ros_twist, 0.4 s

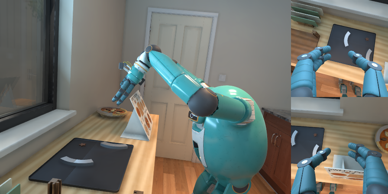R 577 -244 336, 54 -2 -84, -1 -100 2, 44, tips 0 -31 146, 12 30 147, -12 30 146. L 575 239 337, 54 4 -84, 6 -100 -1, 44, tips 0 31 145, 12 -30 146, -12 -30 147. Base. Camera 524 1070 496, -7 -98 -17, -99 6 10

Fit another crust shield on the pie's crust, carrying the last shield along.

right_twist: {linear: {x: 0.000, y: 0.000, z: 0.000}, angular: {x: 0.00, y: 0.00, z: 0.00}}
right_gripper: {position: 0.044}
right_thumb: {thumb_x: 0.000, thumb_y: 0.000, thumb_z: 0.000}
right_index: {index_x: 0.000, index_y: 0.000, index_z: 0.000}
right_middle: {middle_x: 0.000, middle_y: 0.000, middle_z: 0.000}
left_twist: {linear: {x: 0.000, y: 0.000, z: 0.000}, angular: {x: 0.00, y: 0.00, z: 0.00}}
left_gripper: {position: 0.043}
left_thumb: {thumb_x: 0.000, thumb_y: 0.000, thumb_z: 0.000}
left_index: {index_x: 0.000, index_y: 0.000, index_z: 0.000}
left_middle: {middle_x: 0.000, middle_y: 0.000, middle_z: 0.000}
cmd_vel: {linear: {x: 0.030, y: 0.130}, angular: {z: -0.161}}
